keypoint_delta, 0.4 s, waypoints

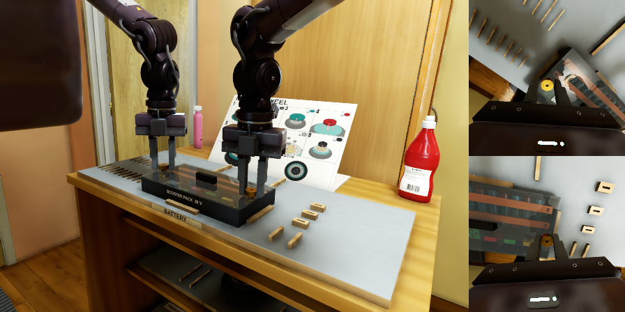R 40 210 528, 0 100 0, 93 0 -36, 23. L -164 209 675, 0 100 0, 100 0 1, 29. Base. Camera 280, 1 26 96, 100 -3 0

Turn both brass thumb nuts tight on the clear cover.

R501500500486499504514499494 L500500500510501501491501500 B500500500
